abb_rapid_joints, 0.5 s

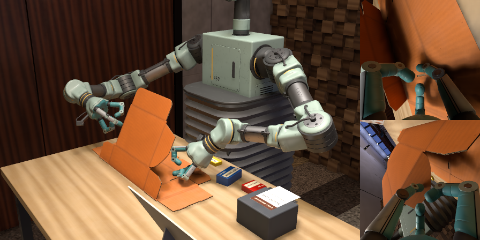R joints 53 37 -42 74 -95 114 -54, 491 -136 129, -31 87 -37, -77 -46 -44, 10, tips 0 1 146, 17 9 108, -16 10 109. L joints 60 59 -91 133 43 -49 100, 429 125 14, 48 -55 -68, -85 -9 -52, 10, tips 0 -1 145, 16 -10 108, -17 -10 109. Torso joints 296. Base. Camera 1166 1147 657, -56 -76 -34, -80 60 -1
T_ROB_R: MoveAbsJ [53.2,36.5,-41.6,74.2,-94.6,114.4,-54.2], vmax, fine, tool0;
T_ROB_R: g_MoveTo 10.2;
T_ROB_R: Set_thumb [0.0,1.2,145.9];
T_ROB_R: Set_index [16.6,9.2,107.9];
T_ROB_R: Set_middle [-16.3,9.9,108.7];
T_ROB_L: MoveAbsJ [60.2,59.1,-91.4,133.1,42.5,-48.8,100.1], vmax, fine, tool0;
T_ROB_L: g_MoveTo 10.1;
T_ROB_L: Set_thumb [0.0,-0.6,145.0];
T_ROB_L: Set_index [16.4,-9.6,108.2];
T_ROB_L: Set_middle [-16.9,-9.7,108.7];
Set_torso [295.9];
Set_base [0.0,0.0,0.0];

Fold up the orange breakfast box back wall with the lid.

T_ROB_R: MoveAbsJ [49.5,32.6,-32.5,66.2,-87.5,107.0,-34.8], vmax, fine, tool0;
T_ROB_R: g_MoveTo 9.8;
T_ROB_R: Set_thumb [0.0,0.1,147.0];
T_ROB_R: Set_index [16.7,9.3,107.9];
T_ROB_R: Set_middle [-16.4,9.2,109.1];
T_ROB_L: MoveAbsJ [59.5,58.6,-91.9,132.1,42.3,-48.6,100.0], vmax, fine, tool0;
T_ROB_L: g_MoveTo 26.7;
T_ROB_L: Set_thumb [0.0,26.1,156.0];
T_ROB_L: Set_index [16.3,-9.5,108.0];
T_ROB_L: Set_middle [-16.8,-9.6,108.6];
Set_base [-0.1,0.1,0.0];
